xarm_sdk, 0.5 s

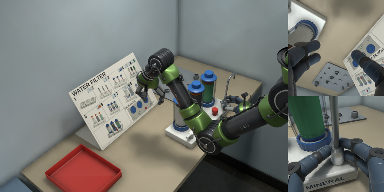R 451 -126 862, 96 -19 -19, -19 -98 1, 12, tips 0 -15 144, 12 12 145, -12 17 146. L 611 228 1015, 4 -21 -98, 90 43 -6, 49, tips 0 34 146, 12 -33 146, -12 -32 147. Base. Camera -61 941 1774, 57 -56 -60, -73 -68 -6
right.set_servo_cartesian([451.1, -126.2, 862.1, 177.2, -78.9, -8.3])
right.set_gripper_position(81)
right.move_thumb(0.0, -14.8, 143.9)
right.move_index(11.5, 12.0, 145.5)
right.move_middle(-11.5, 16.7, 145.6)
left.set_servo_cartesian([611.3, 227.5, 1015.1, -176.5, 11.9, 116.2])
left.set_gripper_position(333)
left.move_thumb(0.0, 33.8, 146.0)
left.move_index(11.5, -33.0, 146.5)
left.move_middle(-11.5, -32.5, 146.6)
base.move(0.0, 0.0, 0.0)

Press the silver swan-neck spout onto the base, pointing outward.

right.set_servo_cartesian([449.9, -126.9, 856.9, 177.1, -78.9, -7.8])
right.set_gripper_position(0)
right.move_thumb(0.0, 11.9, 129.5)
right.move_index(11.5, -8.9, 134.6)
right.move_middle(-11.5, -5.2, 135.6)
left.set_servo_cartesian([611.2, 227.5, 1015.1, -176.6, 11.9, 116.2])
left.set_gripper_position(336)
left.move_thumb(0.0, 34.0, 146.0)
left.move_index(11.5, -33.2, 146.9)
left.move_middle(-11.5, -32.7, 146.6)
base.move(-0.2, 0.1, 0.0)
